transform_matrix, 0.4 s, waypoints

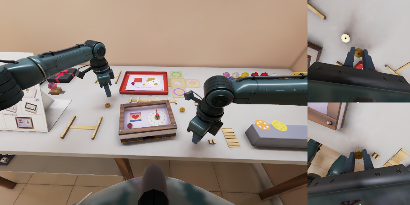R 359 -155 48, 1 -1 -100, 69 -73 1, 22. L 605 222 49, 0 0 -100, 91 42 0, 22. Base. Head 0 44. Camera 111 0 458, 72 0 -69, 0 -100 0
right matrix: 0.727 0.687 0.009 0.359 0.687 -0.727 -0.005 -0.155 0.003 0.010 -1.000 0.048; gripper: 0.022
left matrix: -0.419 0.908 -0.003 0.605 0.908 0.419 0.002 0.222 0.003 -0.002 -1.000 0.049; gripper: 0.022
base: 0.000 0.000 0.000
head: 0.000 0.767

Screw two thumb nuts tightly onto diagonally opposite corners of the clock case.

right matrix: 0.632 0.775 0.003 0.369 0.775 -0.632 -0.003 -0.125 0.000 0.004 -1.000 0.108; gripper: 0.000
left matrix: -0.410 0.912 -0.002 0.575 0.912 0.410 -0.001 0.192 0.000 -0.002 -1.000 0.099; gripper: 0.000
head: -0.005 0.762
